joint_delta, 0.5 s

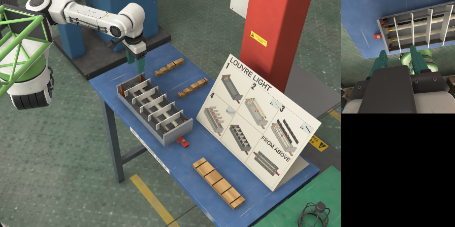R joints -33 95 80 130 80 94 113, 714 -170 1001, 0 0 -100, -52 -85 0, 56. Torso joints 358. Base. Camera -341 -747 2061, 61 25 -75, 37 -93 -1

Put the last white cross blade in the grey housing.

R501510485495481506501500 B500500500
